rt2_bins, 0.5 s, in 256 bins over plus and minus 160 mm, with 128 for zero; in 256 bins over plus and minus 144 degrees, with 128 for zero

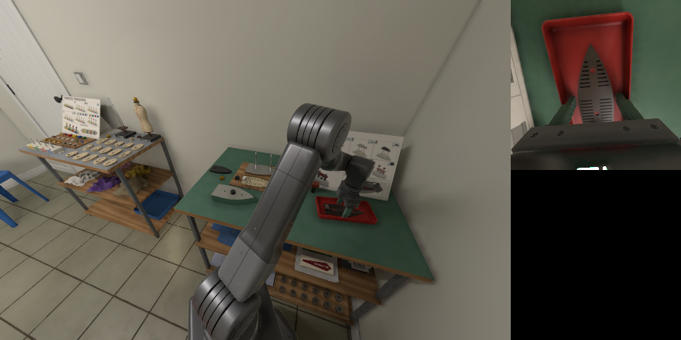R 287 -535 16, 0 0 -100, -91 42 0, 75. Camera -86 -27 603, 77 -23 -60, -28 -96 0

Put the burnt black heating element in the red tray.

0 129 129 150 128 128 128 78
